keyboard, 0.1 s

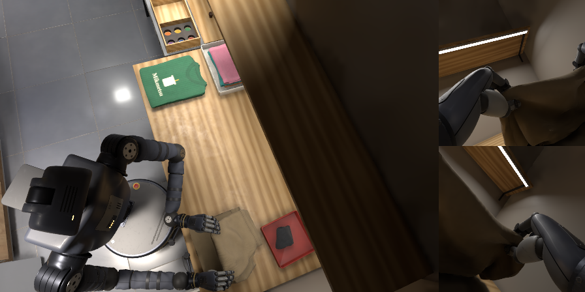R 137 1250 -176, 94 33 6, 33 -94 4, 3, tips 16 41 124, 22 59 127, 4 58 126, -12 51 122, -27 53 110. L 78 1237 1, 92 32 -24, -33 94 -4, 2, tips 17 -38 125, 20 -55 126, 4 -54 125, -12 -49 120, -27 -50 110. Base. Camera 2136, 7 95 32, 100 -7 0

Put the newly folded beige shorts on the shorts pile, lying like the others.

R> a5 w1 l1 x3 L> a6 f2 w1 q1 x2
